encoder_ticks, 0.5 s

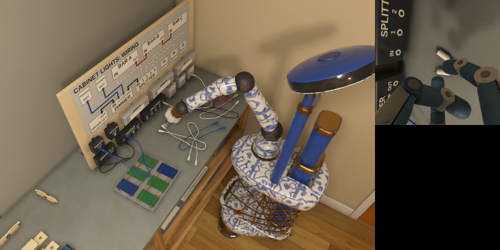R joints -15 27 18 101 -54 41 -92, 601 180 95, 54 -17 -82, -77 29 -57, 24, tips 0 28 102, 13 8 146, -13 8 146. Torso joints 478. Base. Camera -131 1059 1360, 37 -54 -76, -83 -56 0
1876,2355,2250,3192,1429,2516,1004,24,0,28,102,13,8,146,-13,8,146,478,0,0,2048

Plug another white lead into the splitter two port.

1841,2402,2225,3203,1366,2489,1058,23,0,28,102,13,8,146,-13,8,146,478,0,0,2048
